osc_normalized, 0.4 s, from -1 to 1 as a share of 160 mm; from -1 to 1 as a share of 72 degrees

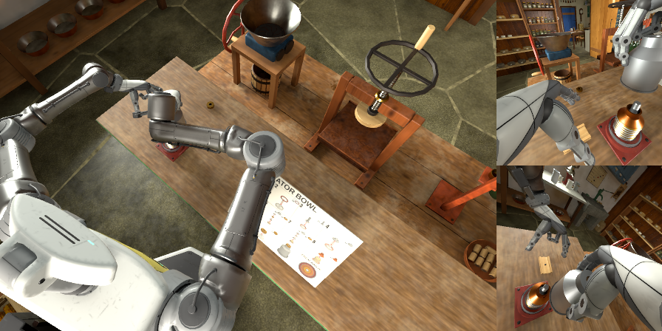R 593 220 228, 0 0 -100, 86 50 0, 63, tips 11 6 134, 26 85 135, 7 86 135, -12 47 60. L 630 370 132, -21 -45 -87, -91 42 0, 104, tips 9 10 133, 26 -112 135, 7 -113 136, -11 -44 71. Base. Camera 155 -298 1155, 37 18 -91, 44 -90 0

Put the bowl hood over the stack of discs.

[-0.120, 0.244, -0.134, -0.007, -0.001, 0.000, 0.07, 0.000, 0.000, 0.000, 0.000, 0.000, 0.000, 0.000, 0.000, 0.000, 0.000, 0.000, 0.000, 0.000, 0.000, 0.000, 0.000, 0.000, 0.000, -1.00, 0.000, 0.000, 0.000, 0.000, 0.000, 0.000, 0.000, 0.000, 0.000, 0.000, 0.000, 0.000, 0.000, 0.000, 0.000]
